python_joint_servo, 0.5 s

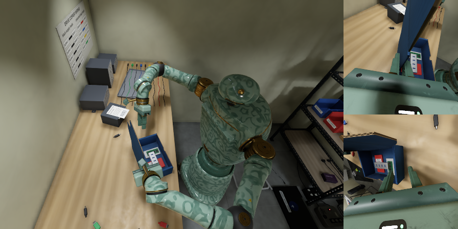R joints 109 54 -80 111 -103 87 24, 532 -163 971, 18 45 -88, 18 -89 -42, 39. L joints 103 39 -83 84 -65 67 -76, 597 59 985, 0 -85 -53, -100 0 0, 8. Torso joints 197. Base. Camera 696 425 1714, -34 -60 -73, -91 40 10
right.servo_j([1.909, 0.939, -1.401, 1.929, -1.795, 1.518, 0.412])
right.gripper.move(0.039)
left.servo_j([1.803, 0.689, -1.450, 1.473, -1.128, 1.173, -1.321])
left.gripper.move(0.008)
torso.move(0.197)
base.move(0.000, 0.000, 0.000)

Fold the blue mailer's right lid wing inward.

right.servo_j([1.664, 1.004, -1.218, 1.625, -1.349, 1.386, -1.040])
left.servo_j([1.803, 0.689, -1.451, 1.472, -1.129, 1.173, -1.319])
left.gripper.move(0.000)
